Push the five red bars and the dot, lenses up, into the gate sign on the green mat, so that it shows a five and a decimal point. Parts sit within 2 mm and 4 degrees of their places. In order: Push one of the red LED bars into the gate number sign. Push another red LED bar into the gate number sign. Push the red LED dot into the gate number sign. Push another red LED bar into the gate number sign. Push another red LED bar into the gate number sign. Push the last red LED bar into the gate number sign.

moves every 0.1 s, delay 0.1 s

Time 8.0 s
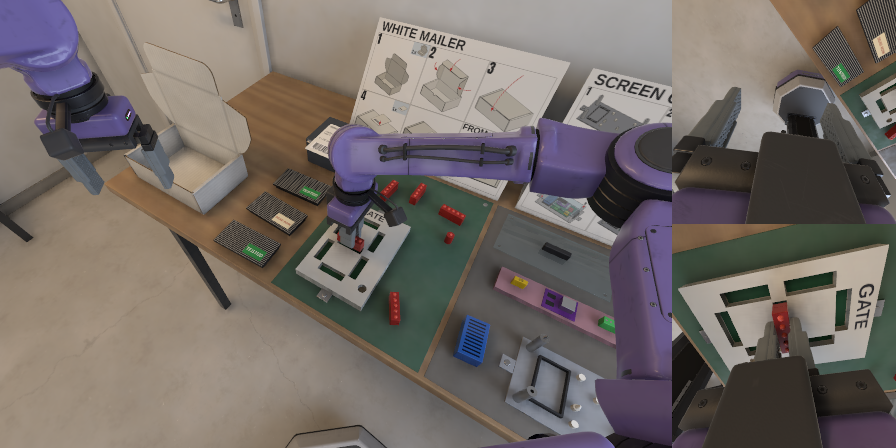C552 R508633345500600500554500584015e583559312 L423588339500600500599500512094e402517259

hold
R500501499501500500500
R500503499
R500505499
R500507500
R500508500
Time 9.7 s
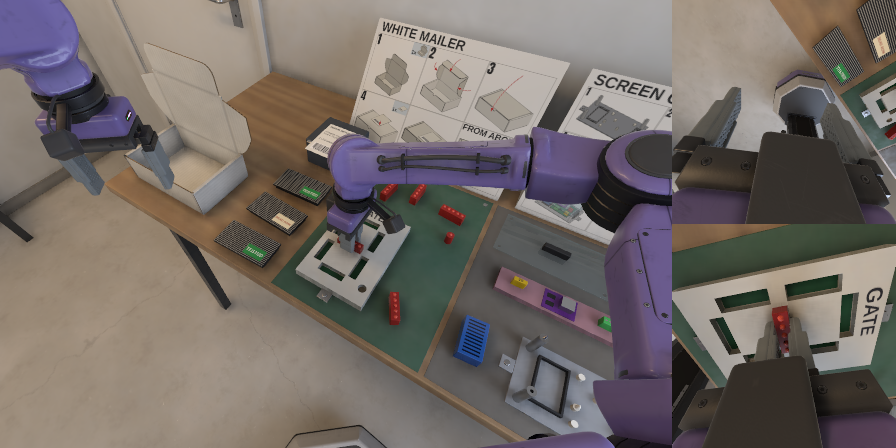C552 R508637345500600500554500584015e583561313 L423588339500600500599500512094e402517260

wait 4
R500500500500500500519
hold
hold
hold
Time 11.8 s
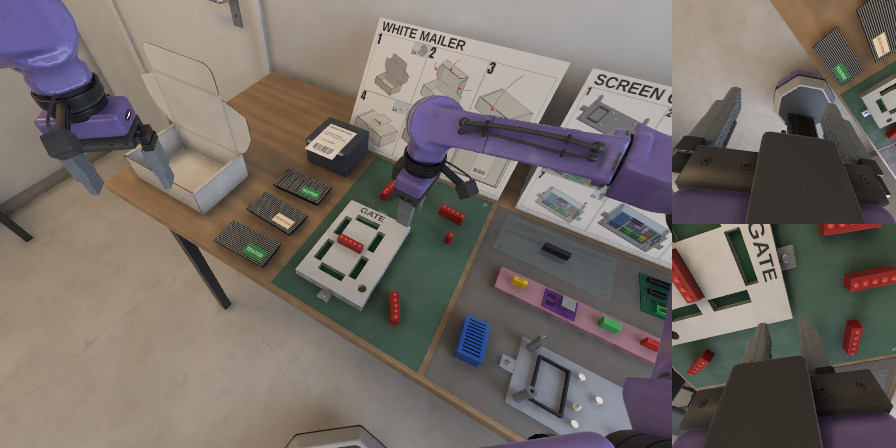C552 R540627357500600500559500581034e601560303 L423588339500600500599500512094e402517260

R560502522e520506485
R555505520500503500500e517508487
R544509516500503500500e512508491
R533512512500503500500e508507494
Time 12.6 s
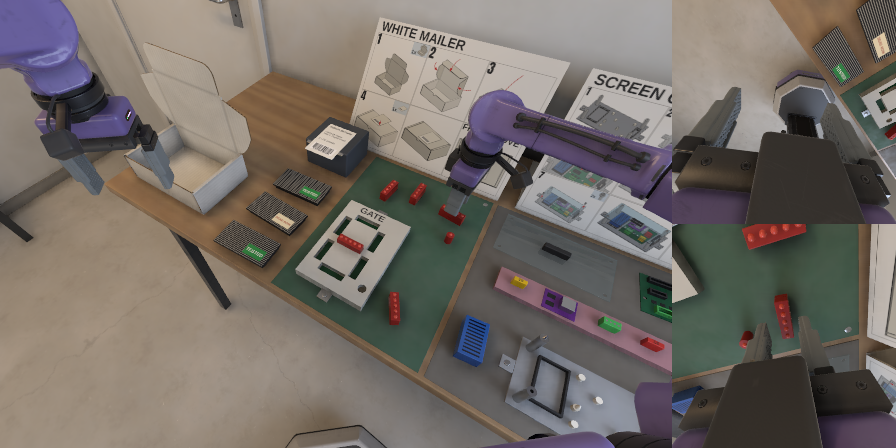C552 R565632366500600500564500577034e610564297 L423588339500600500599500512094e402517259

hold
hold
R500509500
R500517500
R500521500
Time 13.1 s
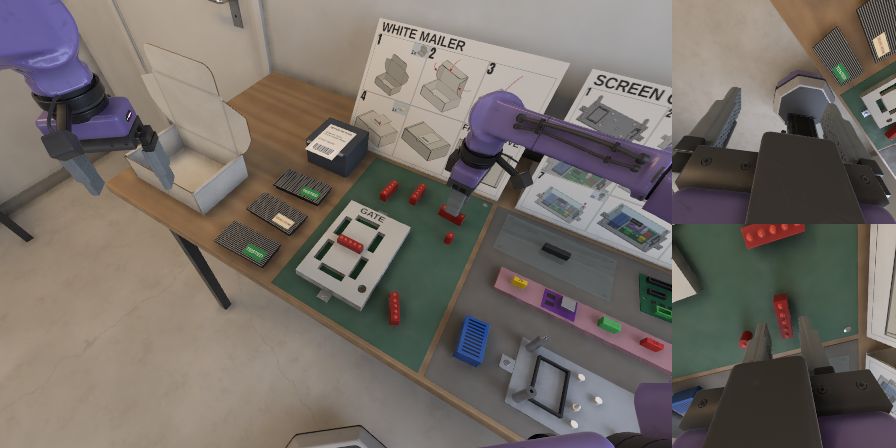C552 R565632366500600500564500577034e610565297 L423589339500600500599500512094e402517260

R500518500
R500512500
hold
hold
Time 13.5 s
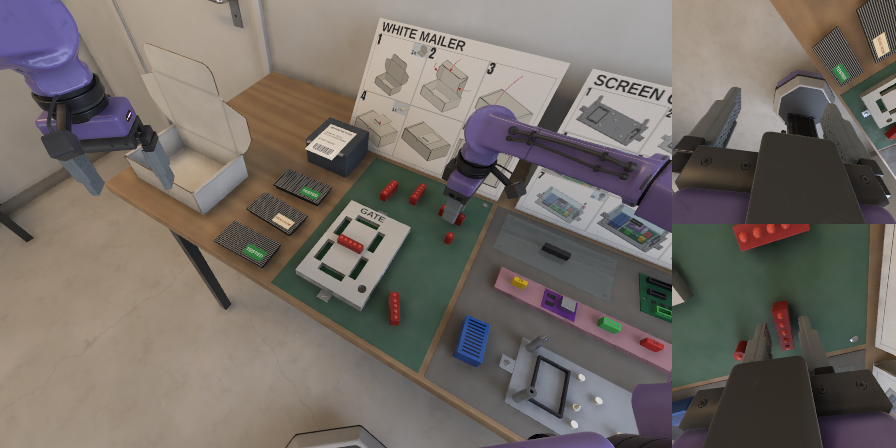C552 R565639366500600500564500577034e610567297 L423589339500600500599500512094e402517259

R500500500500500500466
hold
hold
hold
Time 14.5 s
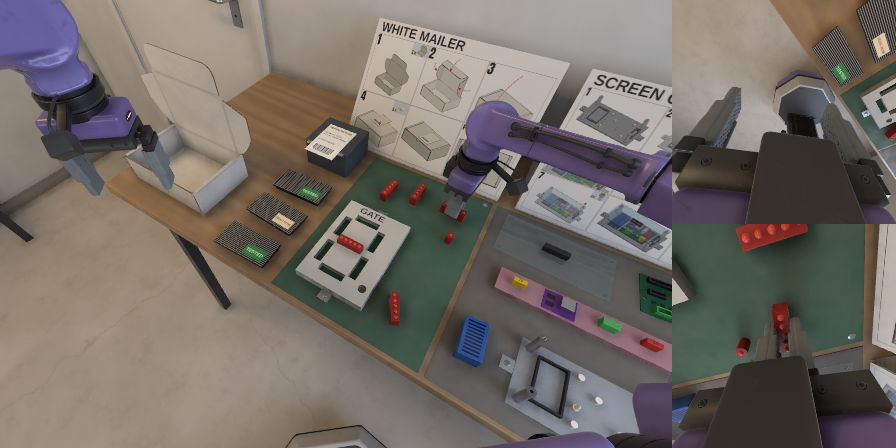C552 R564633366500600500564500577015e610564297 L423589339500600500599500512094e402517259

R462475495500497499500e486490510
R450484494500496499500e479492516
R441492493500496500500e473494520
R437497492500496500500e469493521
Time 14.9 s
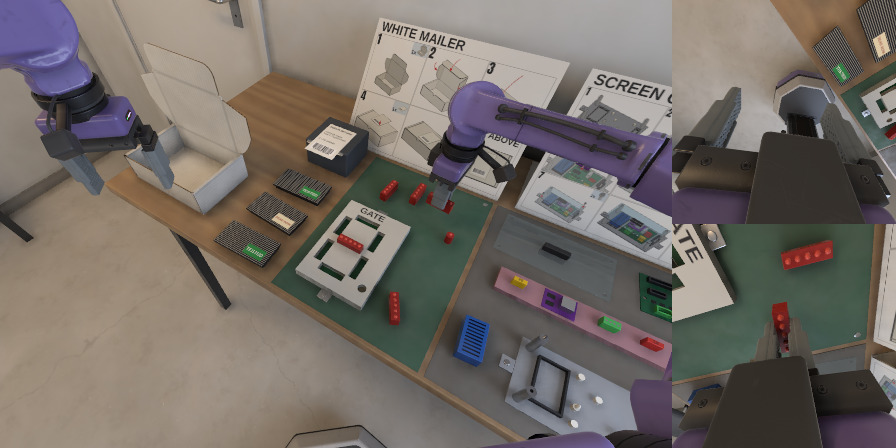C552 R553627365501600500561499579015e607562300 L423588339500600500599500512094e402517260

R436499491500496501500e467496521
R437500491500496500500e465497520
R440501491500496501500
R445503492500496500500
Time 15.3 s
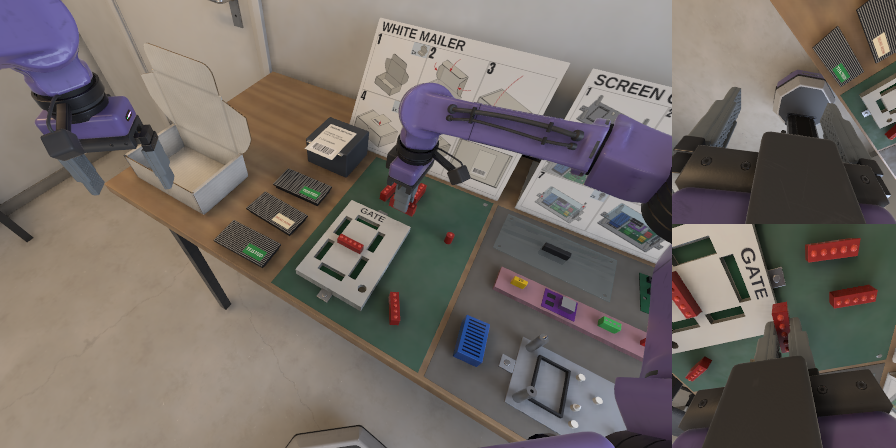C552 R533626362501600500557499582015e596560306 L423588339500600500599500512094e402517260

R456505494500496501500
R467509495
R481514497500498501500
R491518499
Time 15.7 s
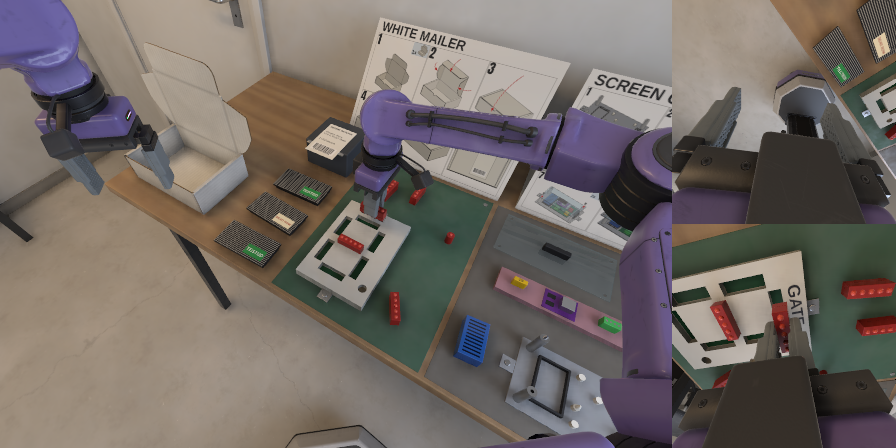C552 R519628360500600500554500584015e586559311 L423588339500600500599500512094e402517259

R497515500
hold
hold
R500501499
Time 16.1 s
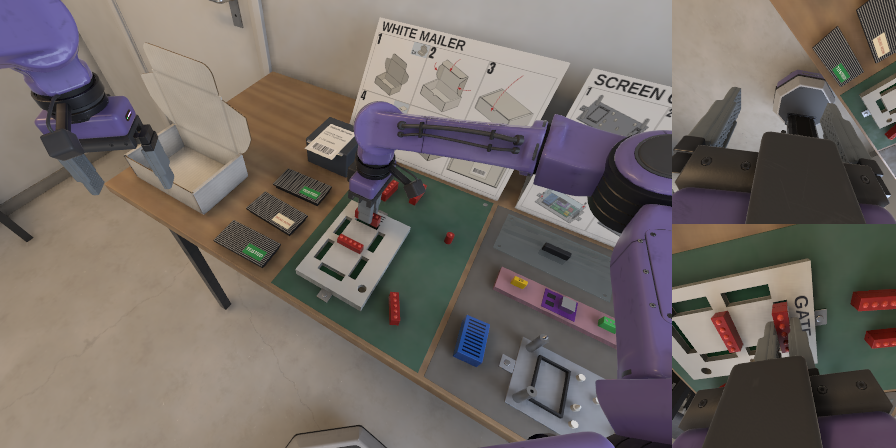C552 R517633360500600500554500584015e584561312 L423588339500600500599500512094e402517259

hold
hold
R501501500
R501502500e500504501
R501503500500499499500e500505501
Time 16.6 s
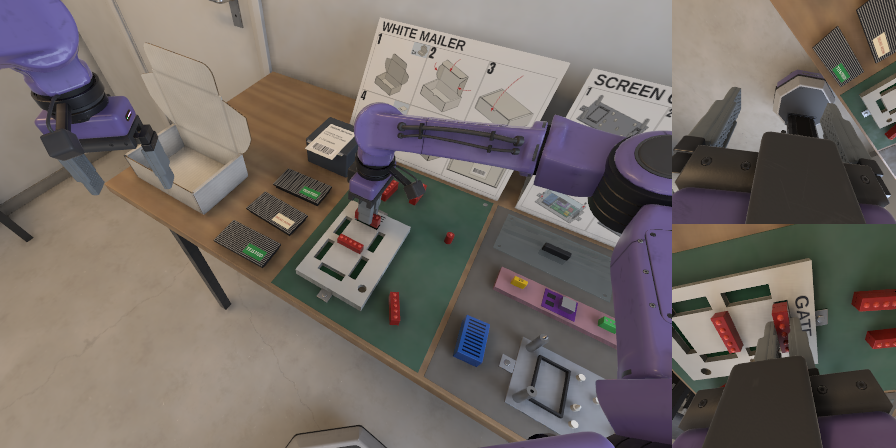C552 R518633360500600500554500584015e584561312 L423588339500600500599500512094e402517259

R500505500
R500506500
R500508500500500500500
R500508500
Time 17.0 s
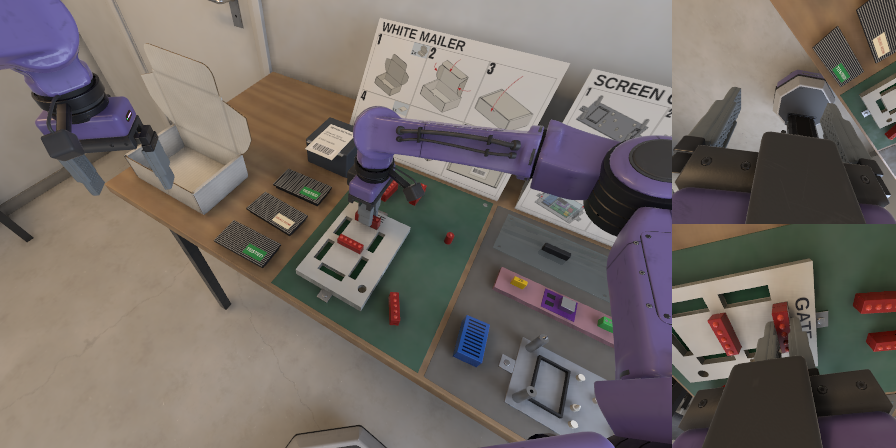C552 R518635360501600500553500585015e584563312 L423589339500600500599500512094e402517259

R500508500
R500506500
R500504500
hold
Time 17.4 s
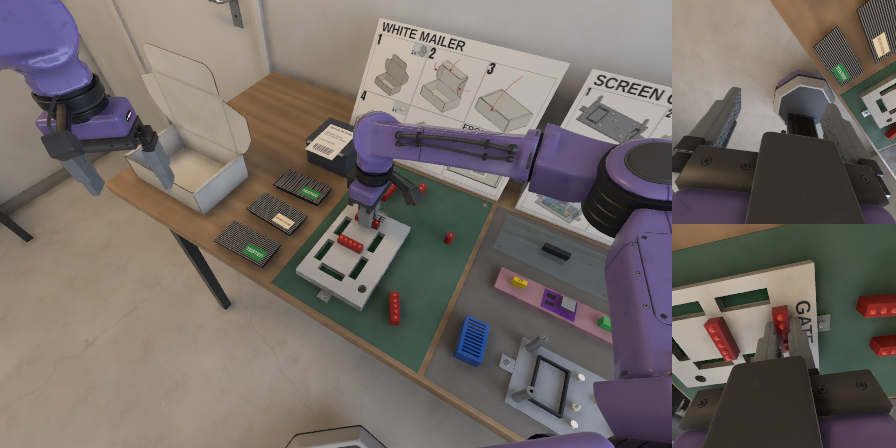C552 R518637360500600500553500585015e584564313 L423589339500600500599500512094e402517260

hold
R500500500500500500500
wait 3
R500500500500500500519
hold
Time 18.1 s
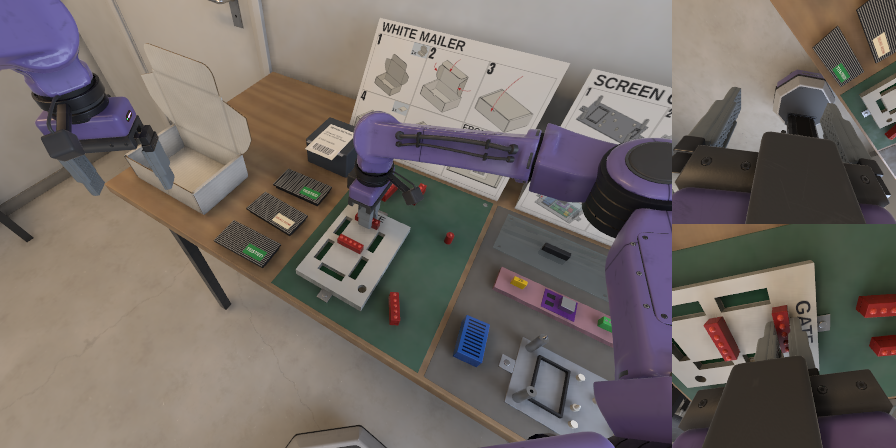C552 R518637360500600500553500585015e584564312 L423589339500600500599500512094e402517260

hold
hold
R500500500
R500494500
R500484500
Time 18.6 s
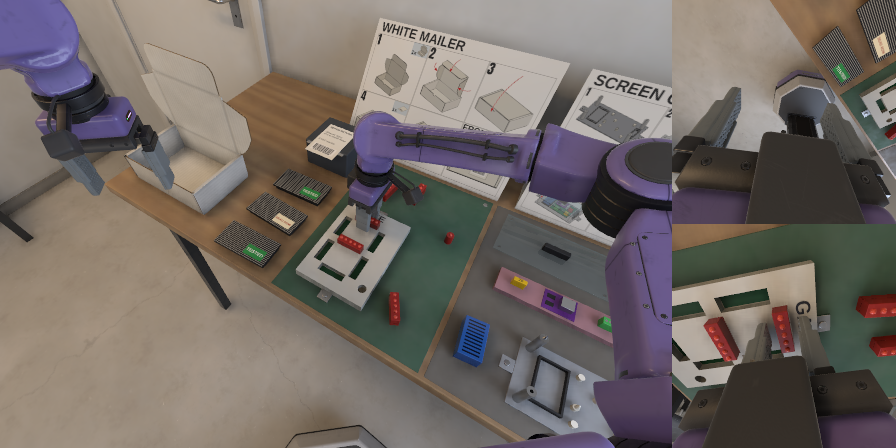C552 R518637360500600500553500585034e584564312 L423589339500600500599500512094e402517260

R506477498500503500500
R514476496500507500500
R528481493500511500500e525489488
R541488491500514500500e535493483
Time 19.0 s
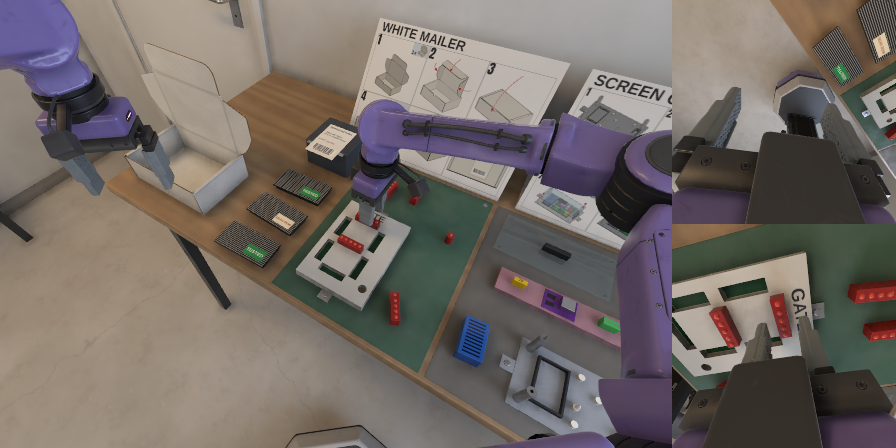C552 R521630359500600501558499582034e588559310 L423589339500600500599500512094e402517260

R551493488500516500500e542496478
R555497487499517500500e543498475
R557499487499518500500e543500472
R557500487499518500500e541502470
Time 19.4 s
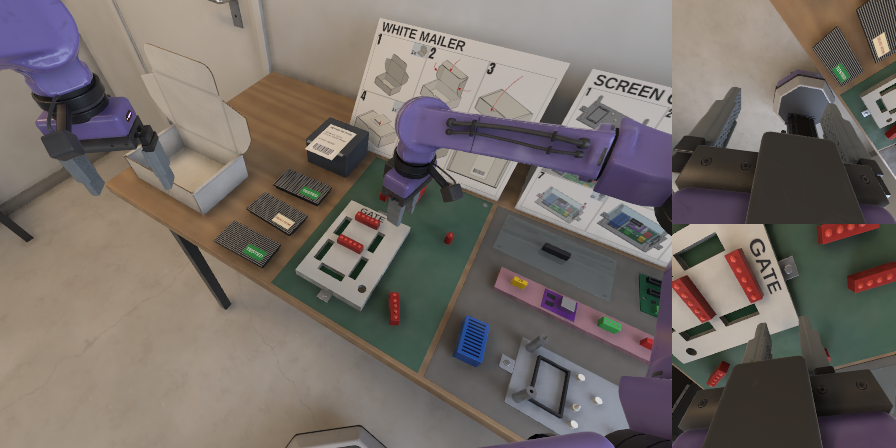C552 R535628356500600501570500571034e598558305 L423589339500600500599500512094e402517259

R555501487500518500500e539505469
R552503488500517499500
R544507489500516499500
R534512492499514499500
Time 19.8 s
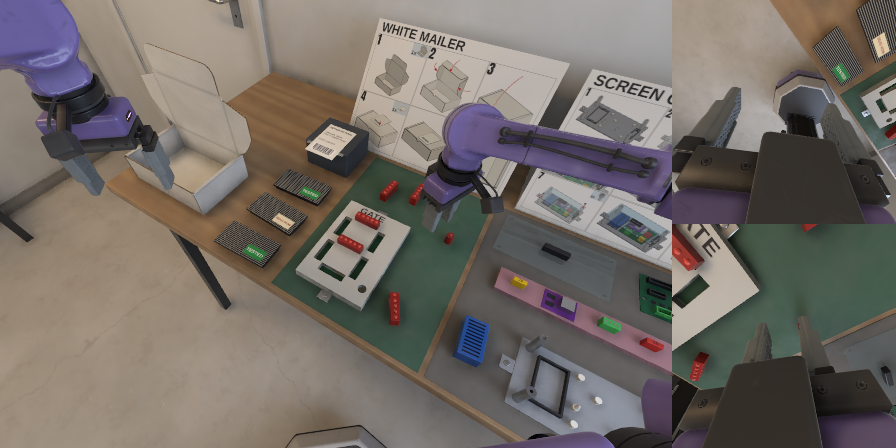C552 R553628352500600501583500556034e611560295 L423589339500600500599500512094e402517260

R522513495499511500500
hold
R505504499
hold
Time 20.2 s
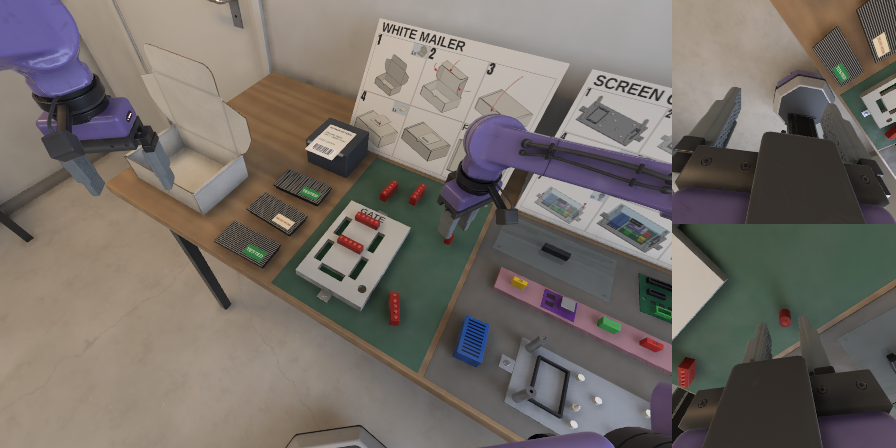C552 R560632351500600500588500547034e616561290 L423589339500600500599500512094e402517260

hold
hold
R500509500
R500517500
R500521500
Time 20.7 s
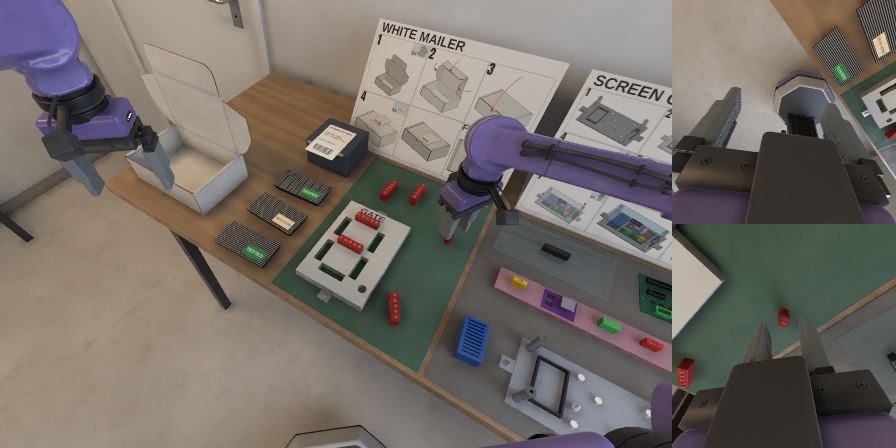C552 R560632351500600500589500546034e616562290 L423589339500600500599500512094e402517260

R500518500
R499511500
hold
hold
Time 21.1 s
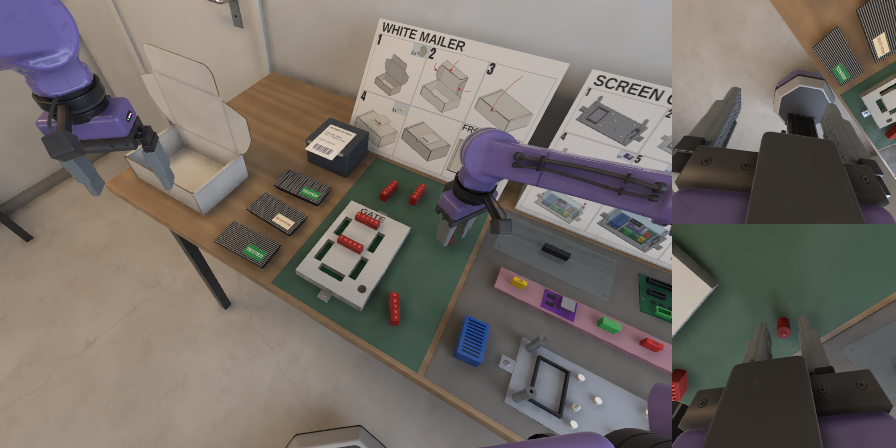C552 R560638350500600500589500546034e616563291 L423589339500600500599500512094e402517259

R500501500500500500466
hold
hold
hold
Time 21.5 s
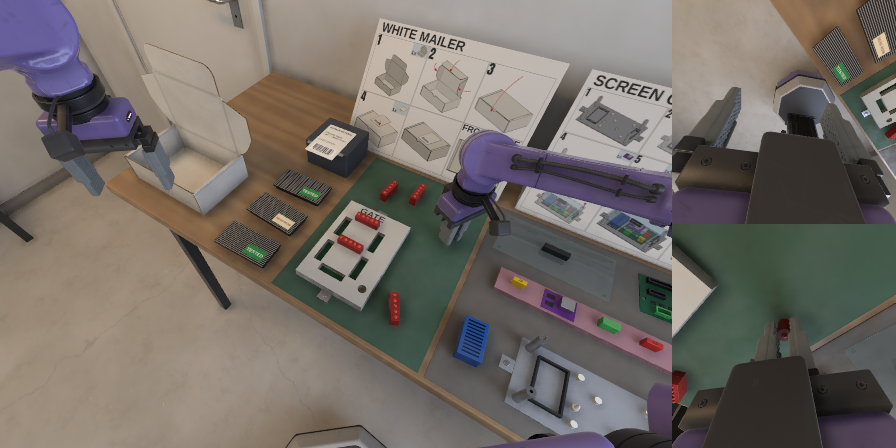C552 R560639351500600500589500546015e616563291 L423589339500600500599500512094e402517260

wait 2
R500488500
R499476499
R492467494500503500500e501492497
R482467488500507500500
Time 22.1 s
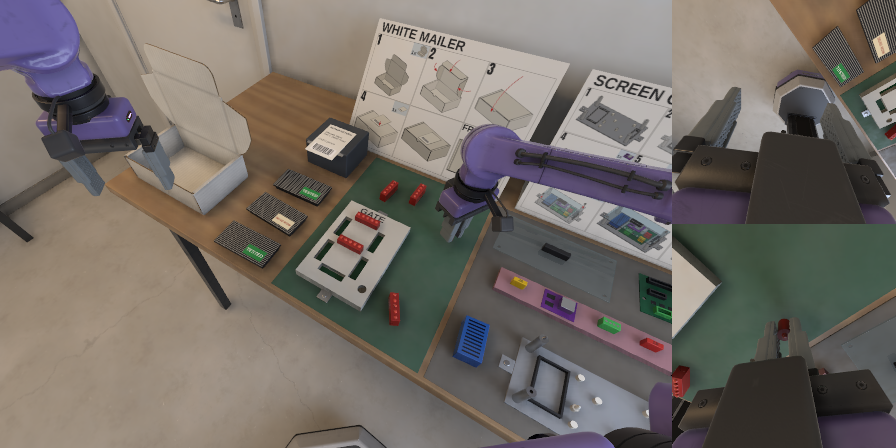C552 R560635350500600500589500546015e616562291 L423589339500600500599500512094e402517259

R469475480500511500500
R459484474500513500500
R452492470500514500500
R449497468500514500500
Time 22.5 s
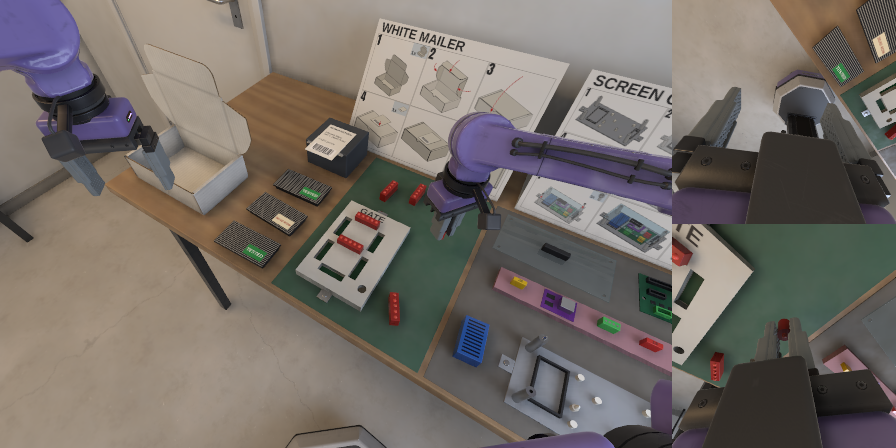C552 R550627344500600501593500536015e615559291 L423589339500600500599500512094e402517260

R448499467500514500500e477487518
R448500466499514500500e474487519
R448500466499514501500e471487519
R448500467500515501500e468485519
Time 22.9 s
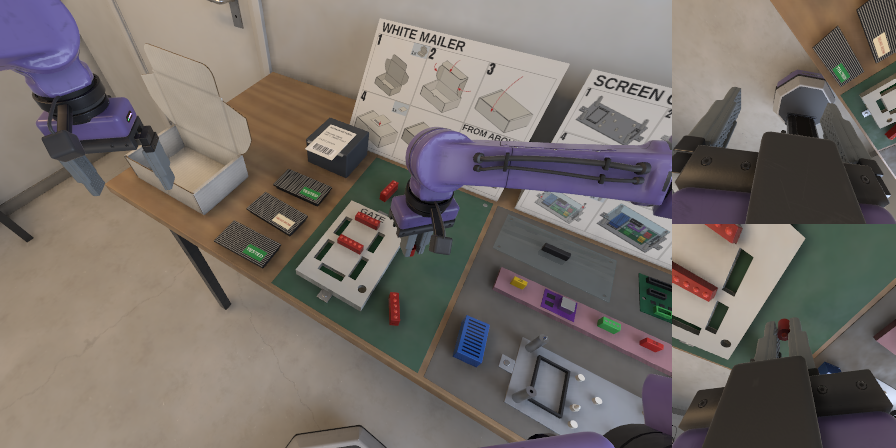C552 R534627334501600500598499520015e608553297 L423589339500600500599500512094e402517260

R451501468500515501500e466485518
R455503471500514501500e465487517
R464506476500513501500e469491514
R473509483500511501500
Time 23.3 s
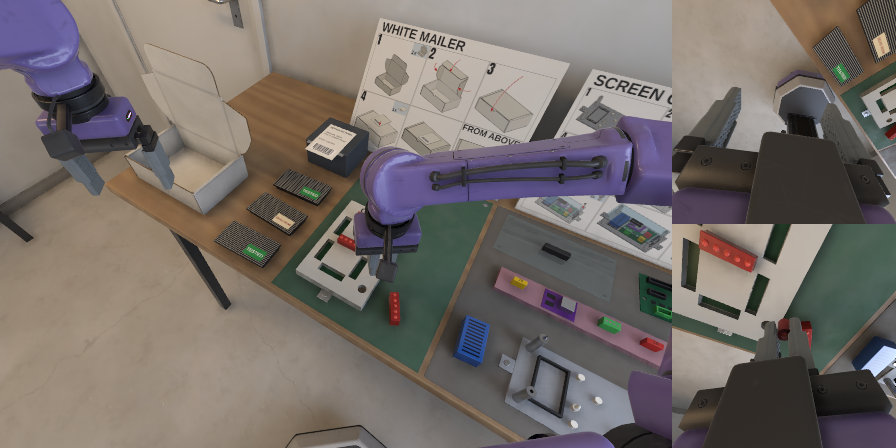C552 R518627324501600500600499504015e597548303 L423589339500600500599500512094e402517260

R484514490
R493518495
R498516498
hold
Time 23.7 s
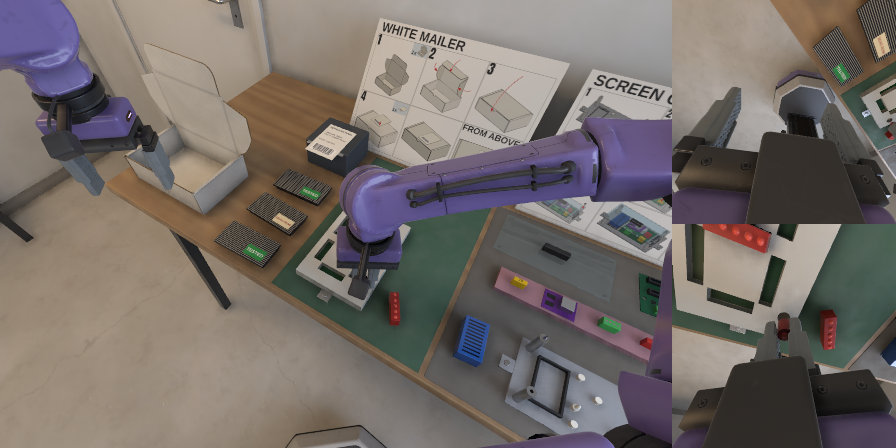C552 R513632321500600500600500496015e590548306 L423589339500600500599500512094e402517260

hold
hold
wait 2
R500501500
R500502500
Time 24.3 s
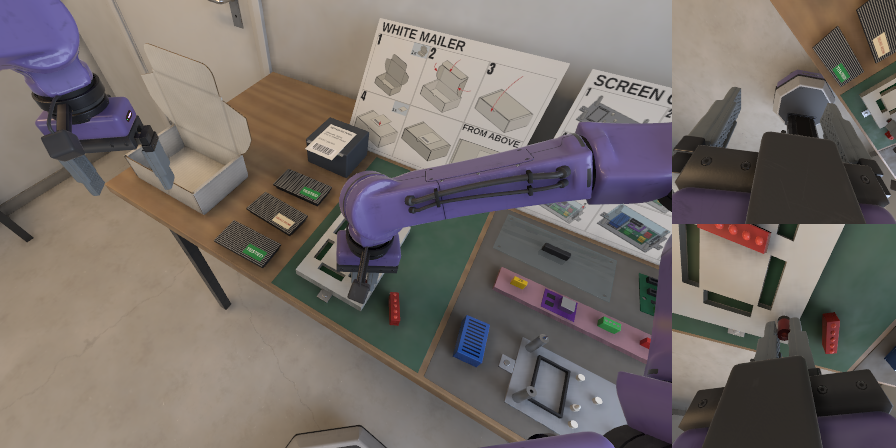C552 R513633321500600500600500496015e590549306 L423589339500600500599500512094e402517260

R500504500
R500506500
R500507500
R500507500
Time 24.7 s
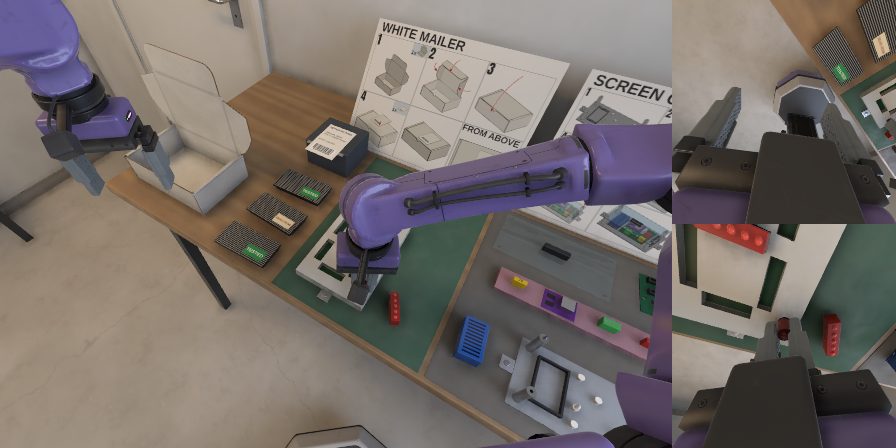C552 R513635321500600500600500496015e590549307 L423589339500600500599500512094e402517260

R500507500500501500500
R500507500
R500506500
hold
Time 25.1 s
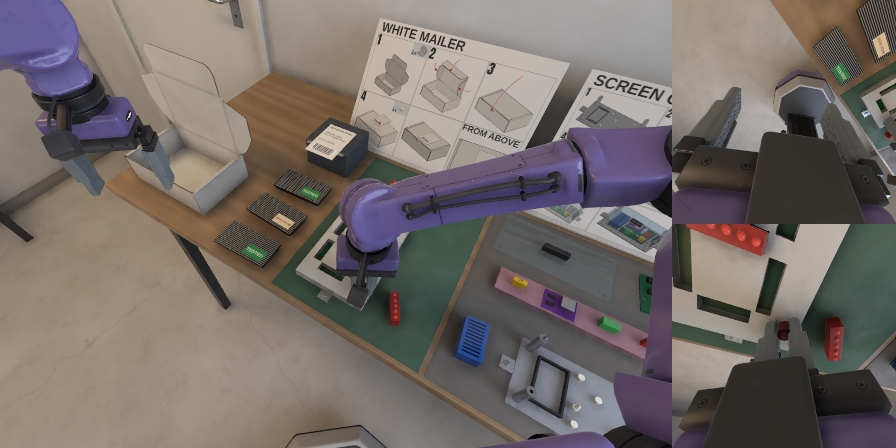C552 R513637321500600500600500496015e589550307 L423589339500600500599500512094e402517260

hold
hold
R500500500
hold
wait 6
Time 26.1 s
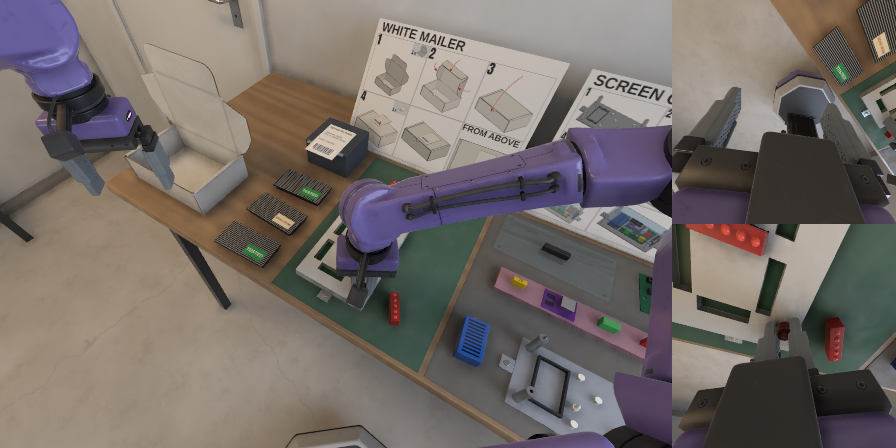C552 R513637321500600500600500496015e589550307 L423589339500600500599500512094e402517260

R500500500500500500519
hold
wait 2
R500498500
R500489500
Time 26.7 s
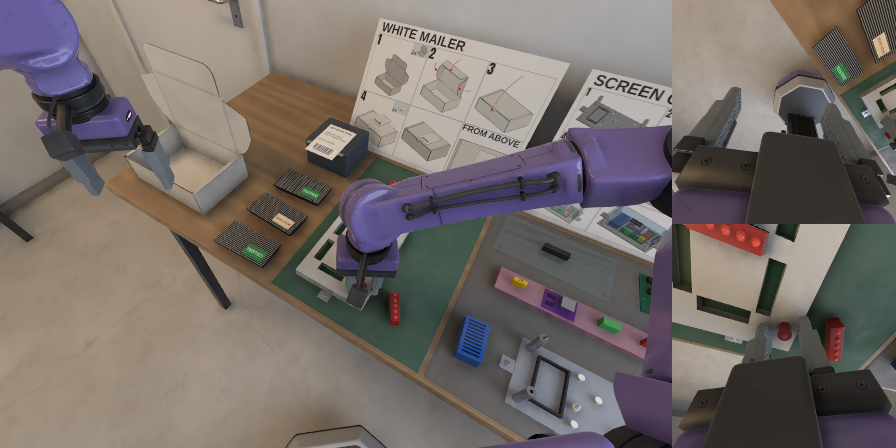C552 R513637321500600500600500496034e589550307 L423589339500600500599500512094e402517260

R501480499
R508476494
R517478488500501500500
R529486481e530497481
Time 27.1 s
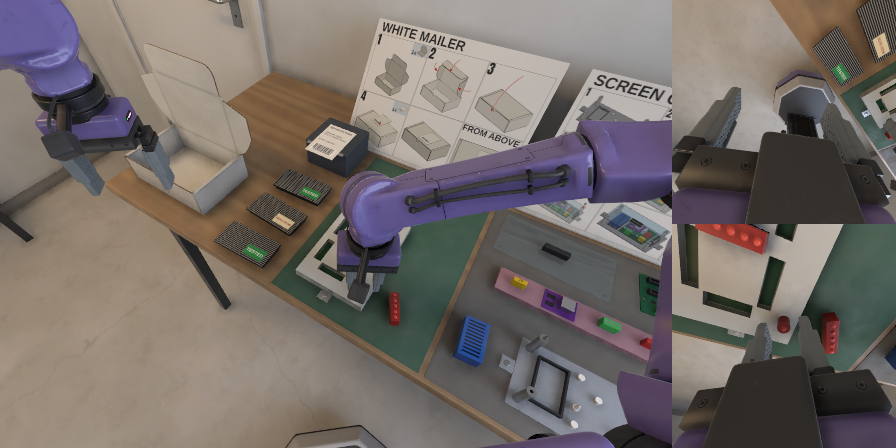C552 R513632320500600500600500496034e590547306 L423589339500600500599500512094e402517259

R536495477500502499500e537501478
R534505478e533507481
R527511483499502499500
R516511489
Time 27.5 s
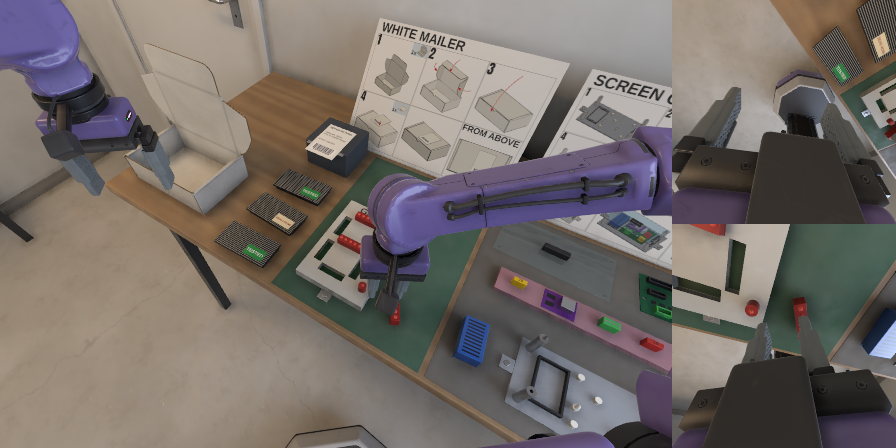C552 R524630313500600501600500494034e602547298 L423589339500600500599500512094e402517260

hold
R502503498500500500500
hold
hold
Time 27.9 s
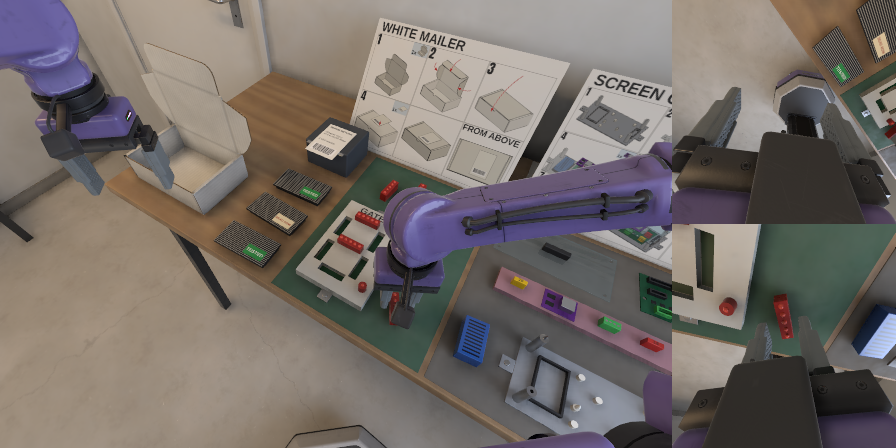C552 R527632311500600500600500493034e604548297 L423589339500600500599500512094e402517259

hold
R500509500
R500517500
R501520500
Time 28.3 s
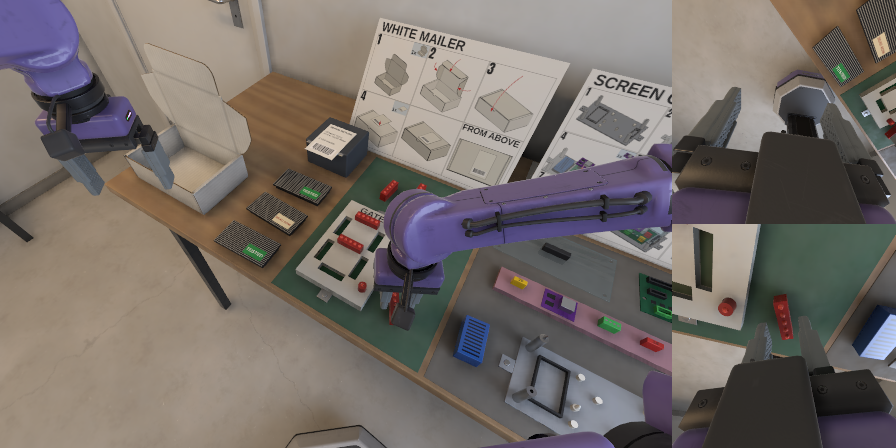C552 R527633311500600500600500493034e604548297 L423588339500600500599500512094e402517260

R501518500
R500511500
hold
hold
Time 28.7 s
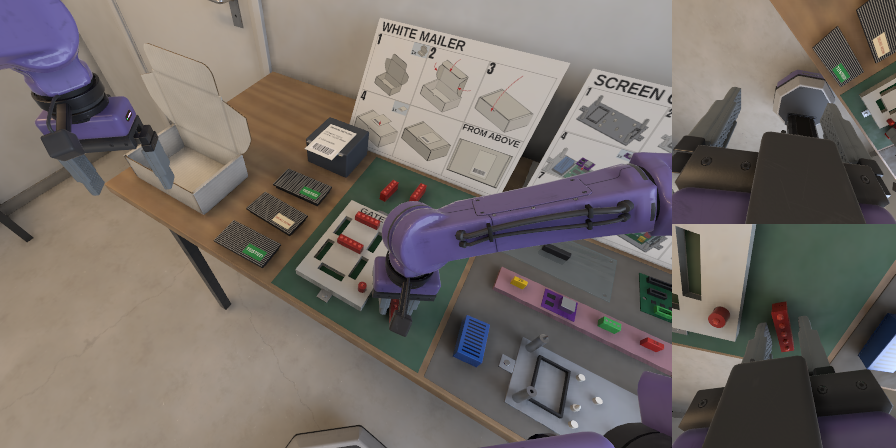C552 R527638311500600500600500493034e603550299 L423588339500600500599500512094e402517259

R500500500500500500466
hold
hold
hold
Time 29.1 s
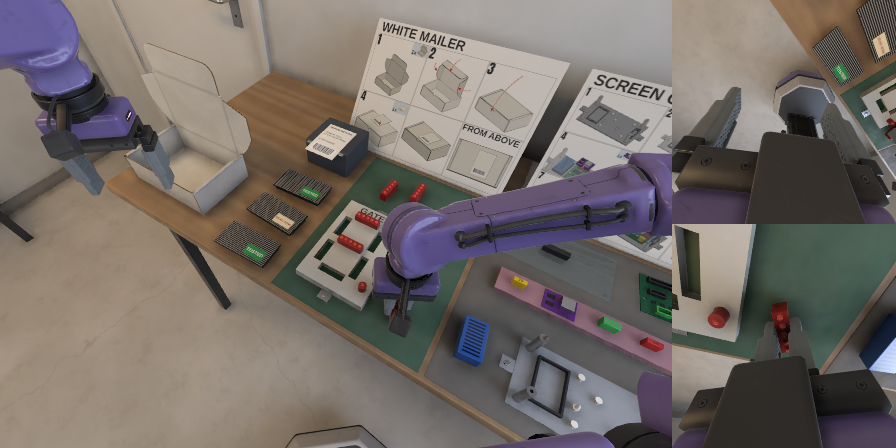C552 R527639311500600500600500493015e603551299 L423589339500600500599500512094e402517259

R500500500
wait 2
R500488500e505496496
R500476501500501500500e505492493
R496467505500505500500e501486493
R491467511500510500500e494484497
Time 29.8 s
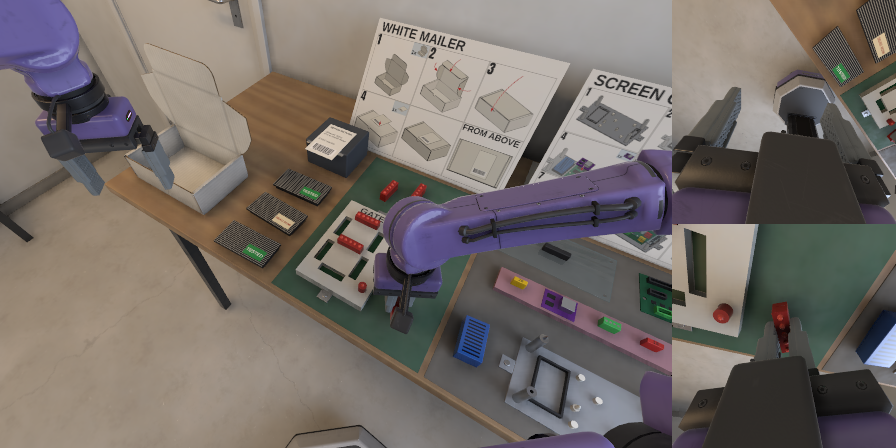C552 R527635312500600500600500493015e604550298 L423589339500600500599500512094e402517259

R484475520500515500500
R479484528500518500500
R476493532500519500500
R474497534500520500500e470494516
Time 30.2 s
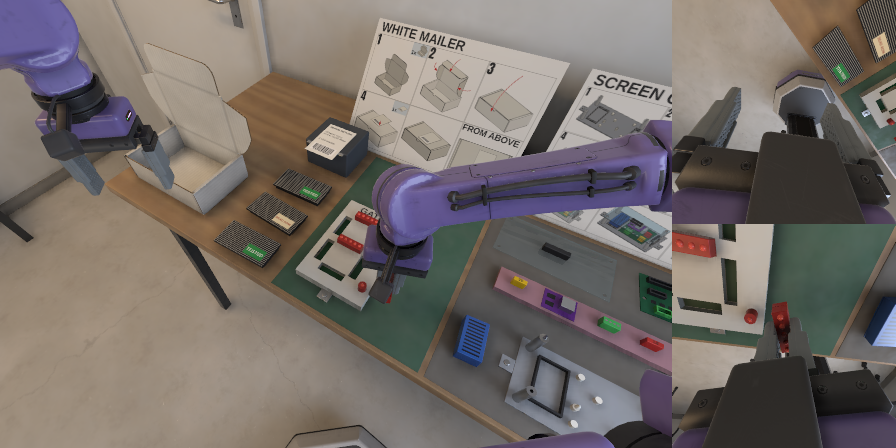C552 R522627318500600500597499477015e600545299 L423588339500600500599500512094e402517260

R475500533500520501500
R477502530501520501500
R482505524501518501500
R487508518501515500500
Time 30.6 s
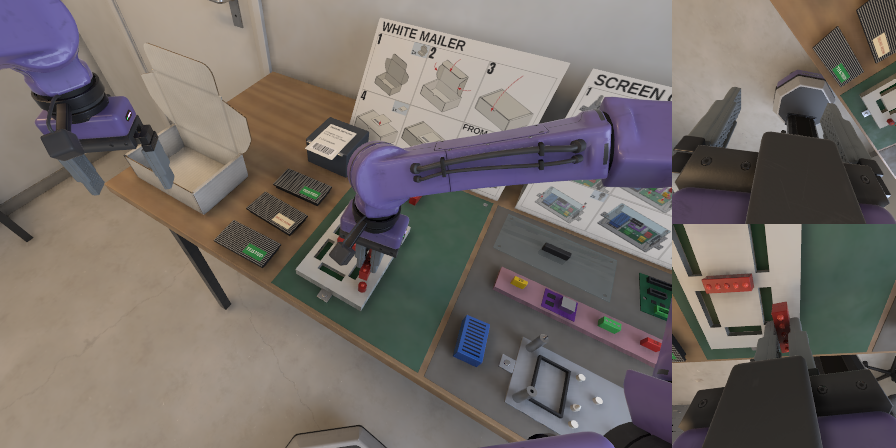C552 R514627328500600499590500456015e590543304 L423588339500600500599500512094e402517259

R492514511
R496519505e493509507
R499516502
hold
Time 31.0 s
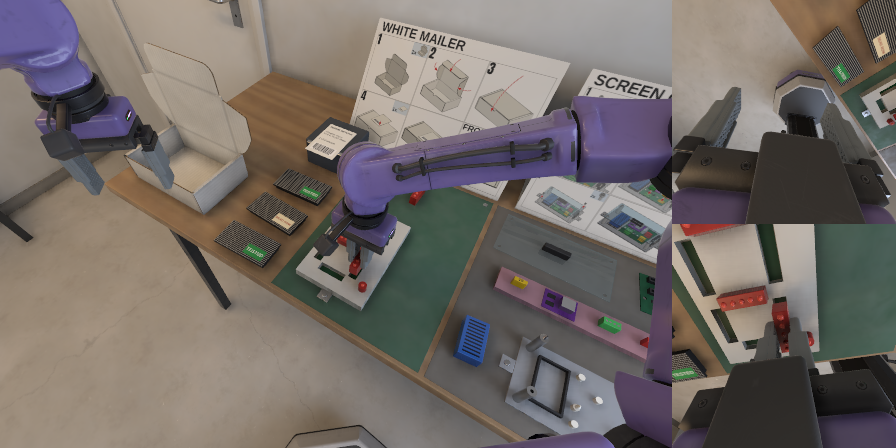C552 R512631332501600500585499447015e585543306 L423588339500600500599500512094e402517259

R500503500
hold
hold
R500501500
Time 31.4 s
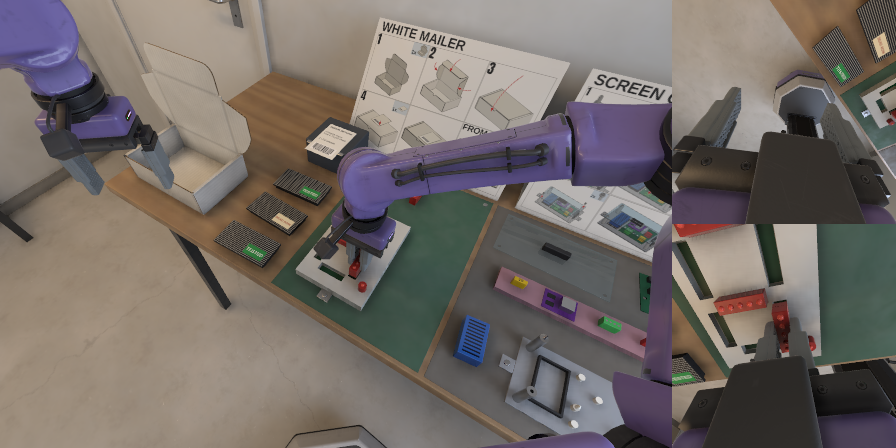C552 R512633332500600500585500447015e585545307 L423588339500600500599500512094e402517260

R500502500
R499504500
R499505499
R500506499
R500507500
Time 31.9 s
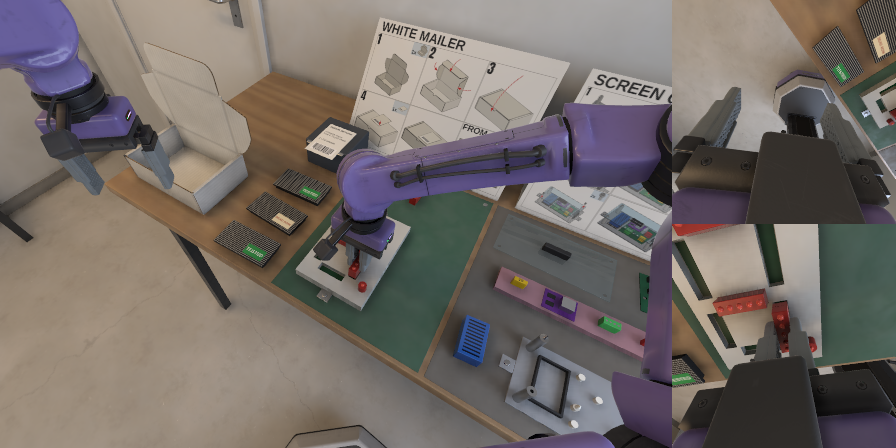C552 R511634332500600500585500447015e584545307 L423588339500600500599500512094e402517259

R500508500
R500508500
R500507500
hold
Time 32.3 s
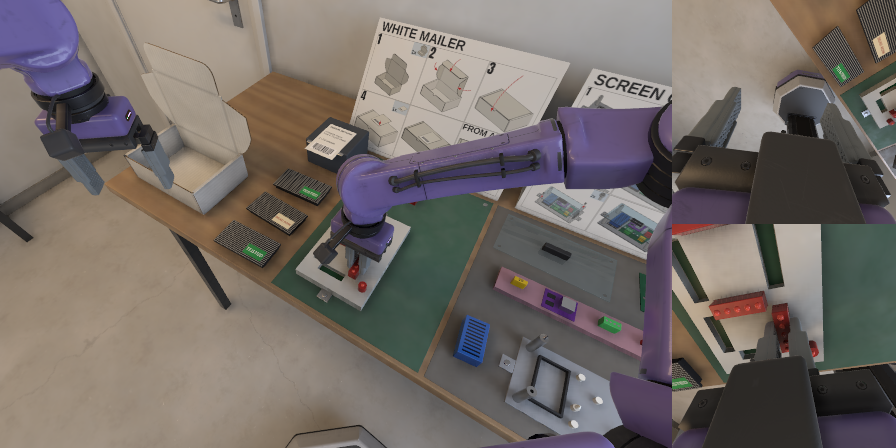C552 R511636332500600500585500447015e584546308 L423588339500600500599500512094e402517259

hold
hold
R500500500
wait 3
R500500500500500500519
